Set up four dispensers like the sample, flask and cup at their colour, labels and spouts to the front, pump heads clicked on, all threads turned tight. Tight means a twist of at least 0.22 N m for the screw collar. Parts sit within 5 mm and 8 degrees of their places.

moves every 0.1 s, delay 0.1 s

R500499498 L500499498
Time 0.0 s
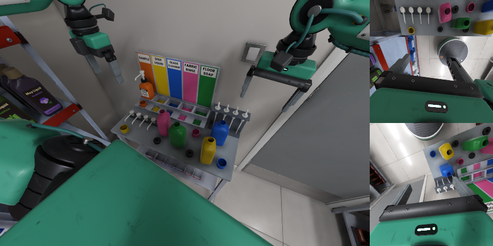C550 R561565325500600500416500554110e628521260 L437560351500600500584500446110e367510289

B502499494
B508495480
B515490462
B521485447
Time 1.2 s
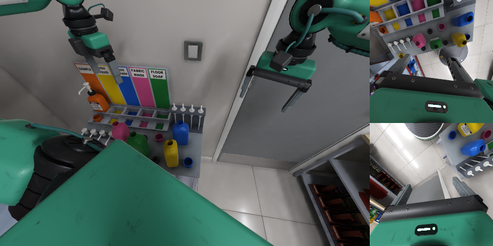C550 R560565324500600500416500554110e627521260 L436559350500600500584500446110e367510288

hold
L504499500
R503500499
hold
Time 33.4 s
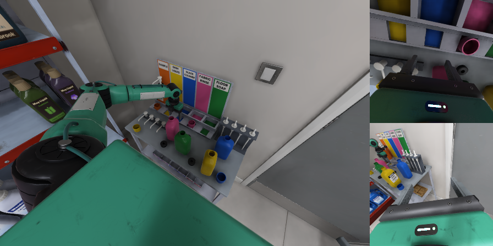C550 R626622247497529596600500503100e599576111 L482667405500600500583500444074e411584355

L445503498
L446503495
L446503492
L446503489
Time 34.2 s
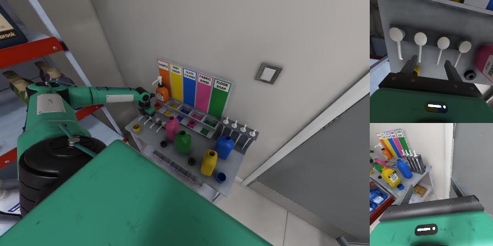C550 R626622247497529596600500503100e600576111 L440670399500600500583500444074e384573339

L452502482
L459502483
L467501486
L479501491
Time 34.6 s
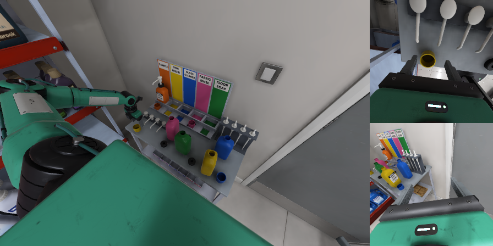C549 R626622247497529596600500503100e600576111 L419671392500600500583500444074e375566330

L491500496
hold
hold
hold
hold
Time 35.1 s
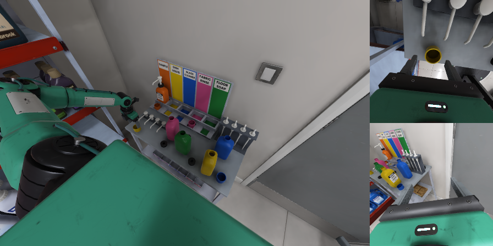C550 R626622247497529596600500503100e600576111 L415671390500600500583500444074e373563328

hold
hold
L501499498
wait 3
L503512500
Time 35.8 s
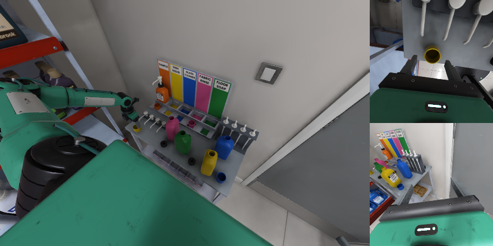C549 R626622247497529596600500503100e600576111 L415671390500600500583500444074e373563328

L506524500
L505526499
L501518499500499500500
L500508499
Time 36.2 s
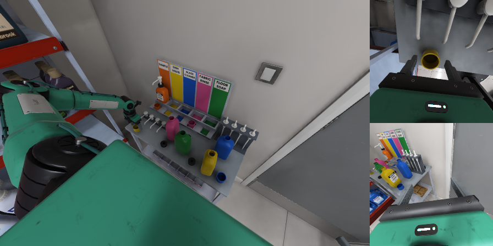C550 R626622247497530595600500503100e600576111 L417679390500600500583500444074e375568330

hold
hold
L500499499500500500473
hold
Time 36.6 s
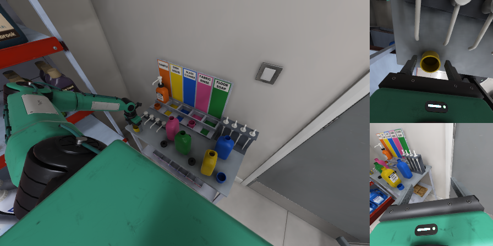C549 R626622247497529596600500503100e600576111 L417681390500600500583500445074e376569331

hold
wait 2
L499497499
L499493499
L500480500
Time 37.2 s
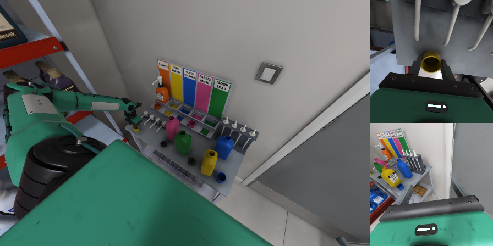C550 R626622247497529596600500503100e600576111 L417681390500600500583500445049e376569331

L502468501
L509463507
L518466514
L531478523
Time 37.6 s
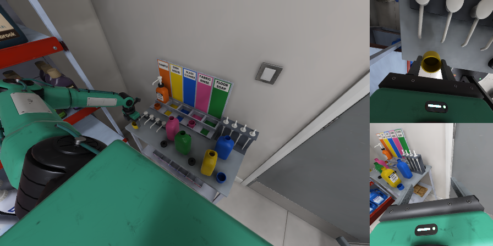C549 R626622247497529596600500503100e600576111 L418671392500600500583500445049e374564329

L540489530e523516525
L544497534e530521529
L545498536e534523529
L544501533e537524528
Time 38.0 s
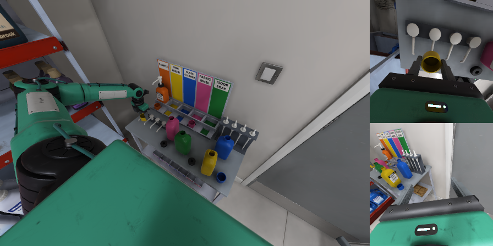C550 R626622247497530596600500503100e600576111 L433664404500600500583500445049e382570337

L545500534e540519528
L544500534
L544501533
L541506531
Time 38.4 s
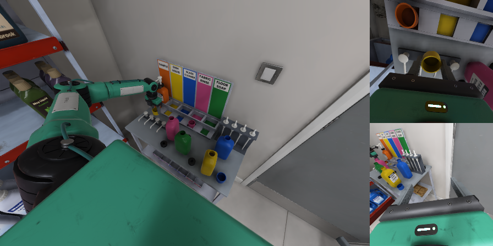C550 R626622247497529596600500503100e600576111 L451665418500600499583499445049e398579349

L536512527
L523518518
L511519508
L502514502
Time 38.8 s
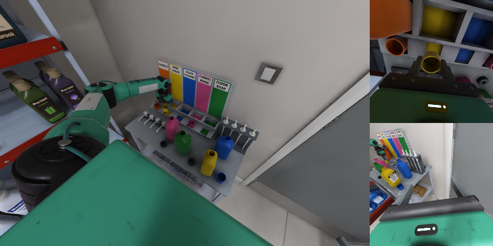C550 R626622247497530595600500503100e599576110 L466670429500600499583499445049e416586357

L500507500
L499501500501500500500
hold
hold
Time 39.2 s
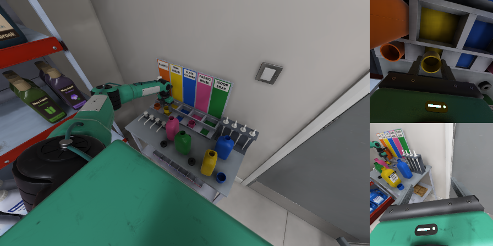C550 R626622247497529596600500503100e599576110 L467674430500600499583500445049e419588357

hold
L499499499
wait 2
L502505499
L503510498
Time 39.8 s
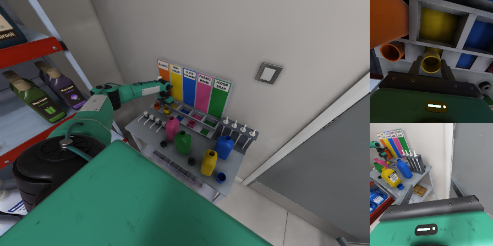C550 R626622247497529596600500503100e599576111 L467674430500600500583500445049e419588357

L503511498
L501508499
L500507499
L499506499
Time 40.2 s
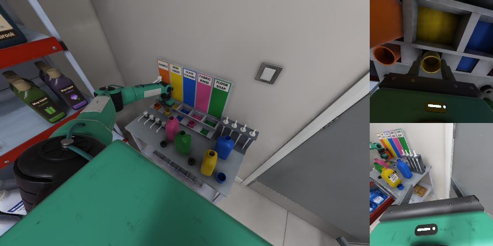C550 R626622247497529596600500503100e599576110 L468679430500600500583500445049e421590357

hold
hold
L500500499
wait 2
L500501499500500500513
hold
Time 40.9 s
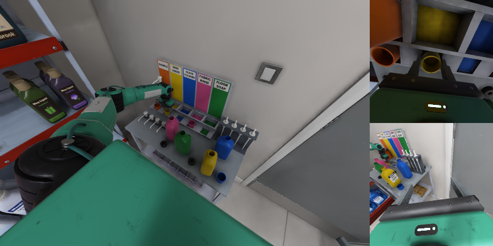C550 R626622247497529596600500503100e599576111 L468680430500600500583500445049e422591357

hold
hold
L499497500
L499496500
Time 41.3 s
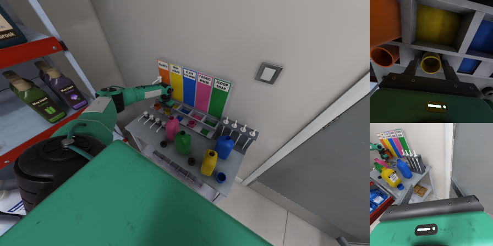C550 R626622247497529596600500503100e599576110 L468681430500600500583500445062e422592357

L500487499500500500512e497491502
L501473498
L505462492
L514462482
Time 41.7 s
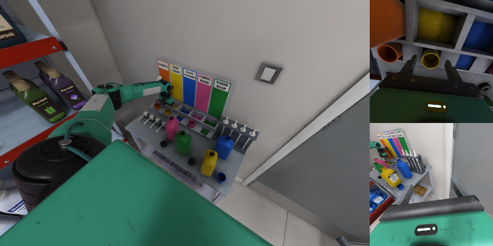C550 R626622247497529596600500503100e599576110 L468673429500600500583500445074e420588357

L524469470
L532478462
L536485458
L536489456e500496501
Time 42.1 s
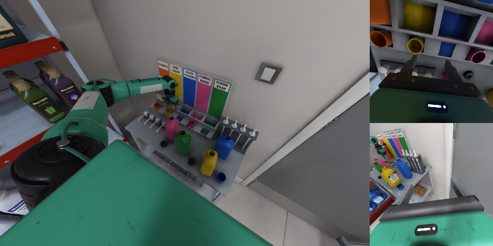C550 R626622247497529596600500503100e599576111 L479662417500600500583500445074e414583356

L536490456500501499500
L536489456500503499500
L537489456500506500500
L537489456499509500500
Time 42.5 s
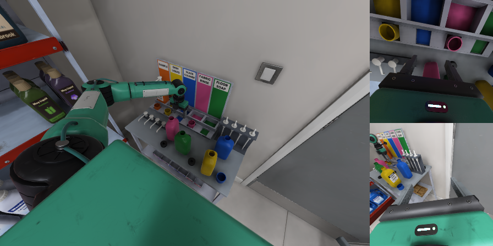C550 R626623247497529596600500503100e599576111 L494658399500600501582500443074e414583357

L537489457499511500500
L536489457500512500500e520501507
L536489456500512500500e523500508
L536489456500512500500
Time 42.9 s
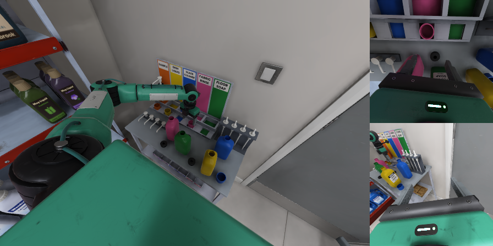C550 R626623247497529596600500503100e599576111 L508654383500600500573501432074e420584359

L537489456499511499500
L536490456499511499500
L535490456500511500500
L533489455500512500500e536503505
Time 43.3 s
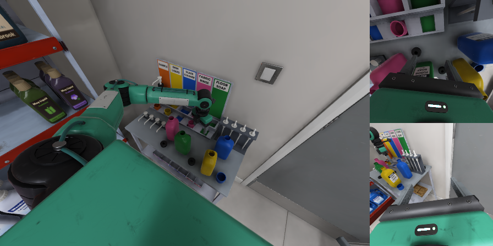C550 R626623247497529596600500503100e599576111 L525649363500600500560500420074e431586362

L531489453500512500500e537502504
L528489451500512500500e535502503
L525489449499512500500
L522489448499512500500
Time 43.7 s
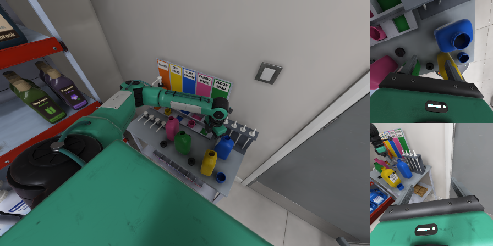C550 R626623247497529596600500503100e599576111 L537646346500600501547501412074e446587363

L518490447500513500500
L514490445500513499500
L510494447500513499500
L508502451500514500500
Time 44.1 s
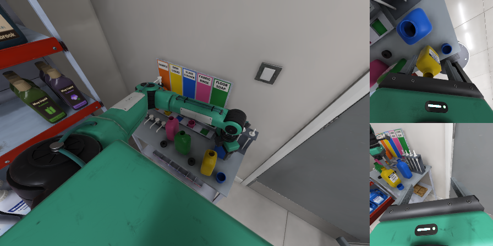C550 R626623247497529596600500503100e599576111 L545642324500600500530500404074e461589362

L506518460499515500500e527511491
L504536471499515500500
L502548484500513500500
L500552493500511500500
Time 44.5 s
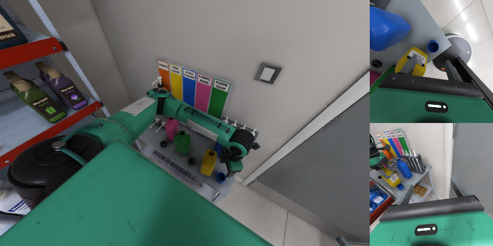C549 R626623247497529596600500503100e599576111 L549649308500600500509500400074e472594359

L499547498500510499500
L498537499500508499500
L499523500500505499500
L499510500
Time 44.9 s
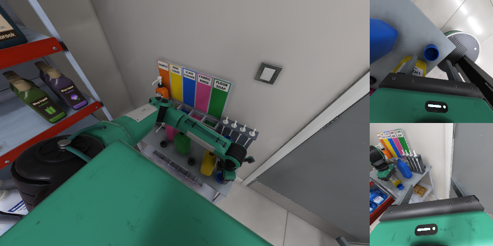C549 R626623247497529596600500503100e599576111 L549668306500600500495500400074e472602355

hold
L498499500500500500500
hold
L499499500
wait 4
L498499500
hold
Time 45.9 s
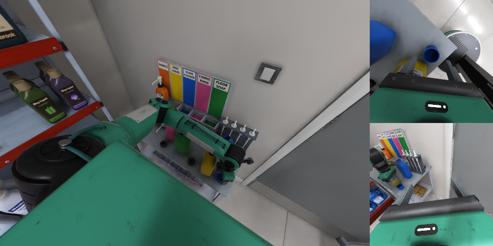C549 R626623247497529596600500503100e599576111 L549671306500600500493500400074e472603355

hold
hold
L501513500
L502525500e504509494
L501526500e503509494
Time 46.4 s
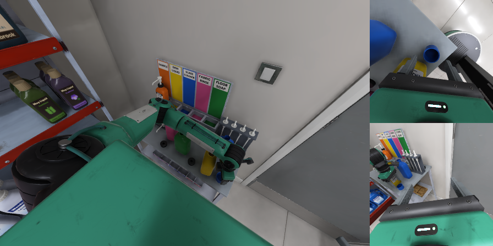C549 R626623247497529596600500503100e599576111 L549671306500600500493500400074e472604355

L501517500500499500500e502506496
L499509500
L499503500
hold
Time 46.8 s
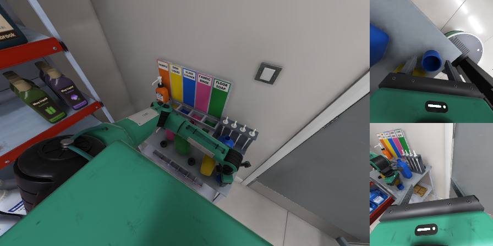C549 R626623247497529596600500503100e599576111 L550681306500600500494500400074e472607353

L499499499500500500472
hold
hold
hold
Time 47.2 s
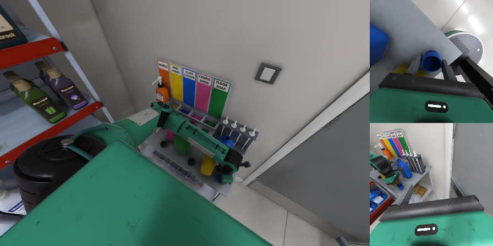C549 R626623247497529596600500503100e599576111 L550681306499600500494500400049e472607353

L499499500
L499498500
L499494500
L499481500
L499467500
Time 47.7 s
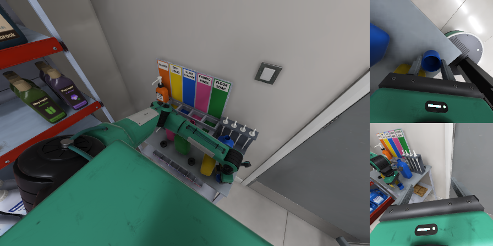C549 R626623247497529596600500503100e599576111 L550680306499600500494500400049e472607353

L499454500500498499500
L499447500500497500500
L498444500500496500500e504475511
L498445501500496500500e506473510
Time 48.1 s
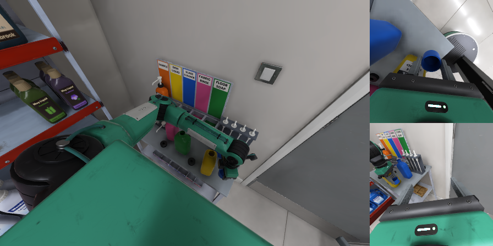C549 R626623247497529596600500503100e599576111 L550661306500600500496500400049e473600356

L497446505500495500500
L495449512500494500500
L492459526500493500500
L488471539500494501500
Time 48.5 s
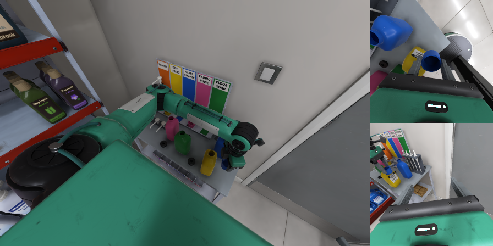C549 R626623247497529596600500503100e599576111 L549641309500600500503500400049e472589361

L486485549500494501500
L485496552500495500500
L484504552500496500500
L484508552500496500500
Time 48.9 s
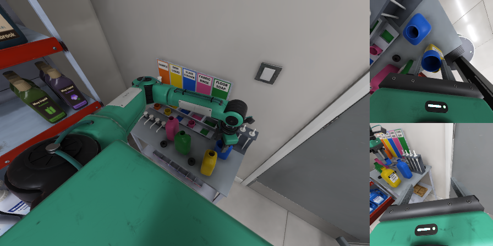C550 R626623247497529596600500503100e599576111 L543634330500600500512500401049e460583364

L484510552500496500500
L483511551500495500500e472494501
L480511550501495500500
L478511550501495500500
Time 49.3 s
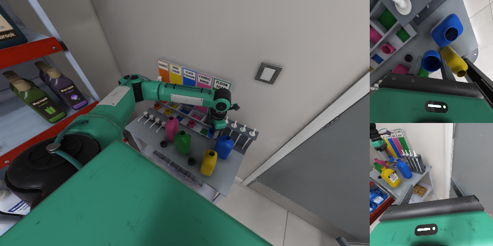C550 R626623247497529596600500503100e599576111 L537638351500600499519499402049e447582365

L475511549501496500500
L473511547500496499500
L471511545500496499500
L469511544500495500500
